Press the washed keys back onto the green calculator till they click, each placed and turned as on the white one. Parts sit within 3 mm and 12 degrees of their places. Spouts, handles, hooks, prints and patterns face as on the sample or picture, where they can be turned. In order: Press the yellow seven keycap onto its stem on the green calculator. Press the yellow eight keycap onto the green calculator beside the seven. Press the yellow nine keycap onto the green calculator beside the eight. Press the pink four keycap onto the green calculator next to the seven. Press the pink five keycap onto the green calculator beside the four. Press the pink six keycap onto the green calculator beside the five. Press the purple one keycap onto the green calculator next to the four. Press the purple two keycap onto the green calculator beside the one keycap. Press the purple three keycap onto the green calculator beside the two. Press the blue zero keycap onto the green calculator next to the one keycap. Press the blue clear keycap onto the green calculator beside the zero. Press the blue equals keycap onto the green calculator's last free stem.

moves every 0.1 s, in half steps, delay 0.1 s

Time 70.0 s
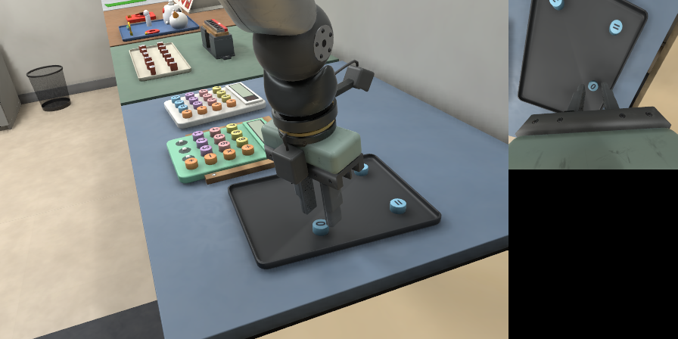C530 R514585363512599511567500425031e467460312

R500514500
hold
hold
R500500500500500500470
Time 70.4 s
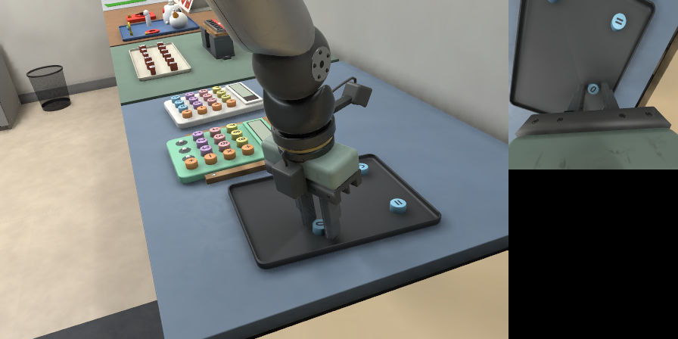C530 R513590363512599511566500425031e468462313

hold
hold
hold
R500496500
R500480500
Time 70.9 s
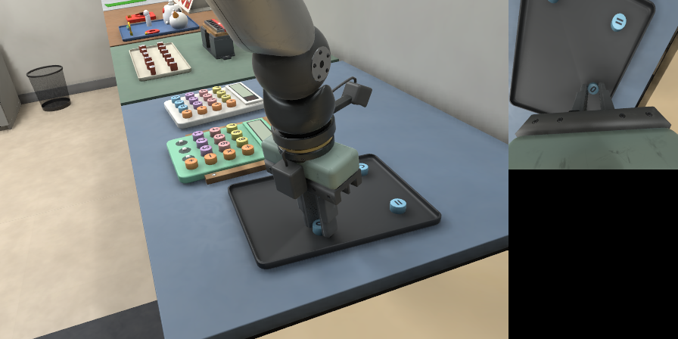C530 R513590363512599511566500425020e468462313

R498462502
R486450517500498500500
R470450535500494500500
R454464558498490500500
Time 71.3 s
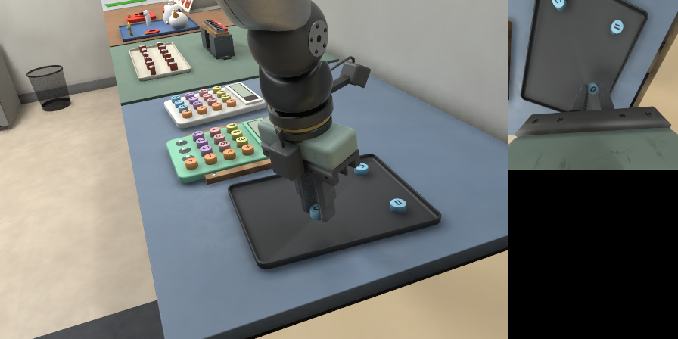C530 R512582365512599511567500425020e465458311

R440482574498488500500
R434494582500486500500
R434498582502486500500
R433500584502488500500
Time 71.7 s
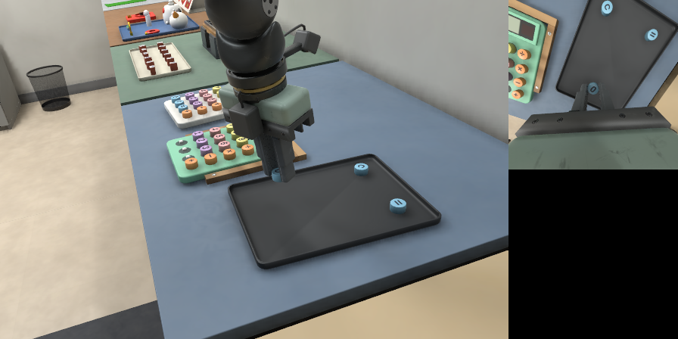C530 R500577380511599511573499432020e457459316

R431502584500486500500
R431502584500486500500
R434500582500486500500
R434502582500486500500
